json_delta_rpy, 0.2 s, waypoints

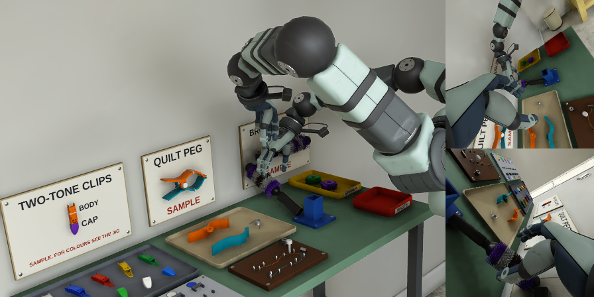R 646 -14 108, 16 13 -98, 2 99 14, 68, tips 13 -1 105, 20 80 106, 5 79 105, -9 34 56. L 464 186 275, 0 0 -100, -48 88 0, 44, tips 12 -11 105, 20 -68 105, 5 -67 105, -8 -34 56. Base. Camera -406 1071 641, 72 -62 -29, -67 -74 -8

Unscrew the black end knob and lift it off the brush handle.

{"right": {"position": {"x": 4.9, "y": 3.3, "z": -25.7}, "grip": 0.74, "thumb": {"thumb_x": 0.0, "thumb_y": 5.0, "thumb_z": 0.0}, "index": {"index_x": 0.0, "index_y": -6.0, "index_z": 0.0}, "middle": {"middle_x": 0.0, "middle_y": -5.0, "middle_z": 0.0}, "ring": {"ring_x": 0.0, "ring_y": 0.0, "ring_z": 0.4}}, "left": {"position": {"x": -0.1, "y": 0.0, "z": 0.0}, "grip": 0.55, "thumb": {"thumb_x": 0.1, "thumb_y": 0.3, "thumb_z": 0.0}, "index": {"index_x": 0.0, "index_y": -0.2, "index_z": 0.0}, "middle": {"middle_x": 0.0, "middle_y": -0.1, "middle_z": 0.0}, "ring": {"ring_x": 0.0, "ring_y": 0.0, "ring_z": 0.1}}}
